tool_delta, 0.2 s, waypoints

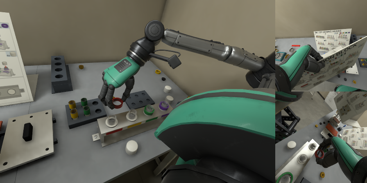R -14 273 267, 0 100 1, -79 1 -61, 30, tips 14 24 124, 24 69 125, 7 69 125, -10 42 56, -22 42 51. L -415 -57 14, 29 94 19, 82 -14 -56, 0, tips 15 -37 124, 21 -48 125, 4 -48 123, -13 -46 121, -28 -49 109. Base. Head -52 32. Camera 391, 12 63 77, 98 -18 0

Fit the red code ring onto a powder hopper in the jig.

R519524501499501479485t501511498i499494498m500494498r500500501l500500500 L500500499t505462479i497531480m500506497r502507496l500500500 B500500500
